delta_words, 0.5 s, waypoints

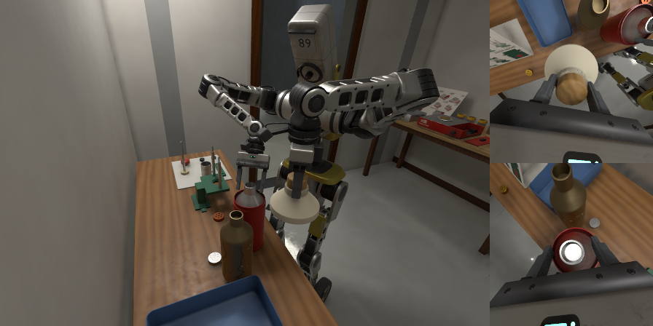R 20 491 711, -13 82 -56, -97 0 22, 72. L 128 333 493, 0 100 0, 22 0 98, 55. Base. Camera 753, 0 48 88, 100 -1 0

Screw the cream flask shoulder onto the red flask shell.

R left 2 up 38 away 25 tipaway 1 ccw 2 close 4 L up 1 close 10 B500500500
